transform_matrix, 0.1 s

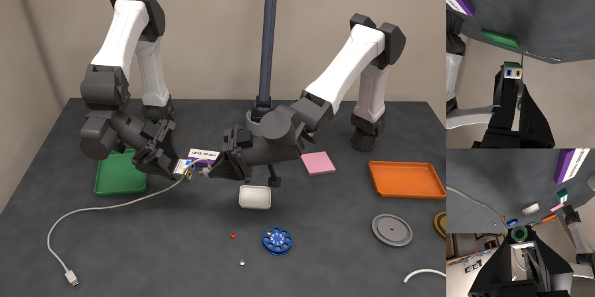R 330 -211 126, 3 78 -62, -96 20 21, 44. L 361 -108 151, -4 -94 -33, 99 0 -11, 9. Camera 918 -33 725, -74 -7 -67, -9 100 0
right matrix: -0.293 -0.956 0.031 0.330 -0.587 0.205 0.783 -0.211 -0.755 0.211 -0.621 0.126; gripper: 0.044
left matrix: -0.102 0.994 -0.039 0.361 0.336 -0.003 -0.942 -0.108 -0.936 -0.109 -0.334 0.151; gripper: 0.009

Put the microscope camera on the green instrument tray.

right matrix: -0.293 -0.956 0.030 0.329 -0.587 0.204 0.783 -0.211 -0.755 0.212 -0.621 0.126; gripper: 0.034
left matrix: -0.130 0.988 -0.078 0.345 0.328 -0.031 -0.944 -0.115 -0.936 -0.149 -0.320 0.146; gripper: 0.000
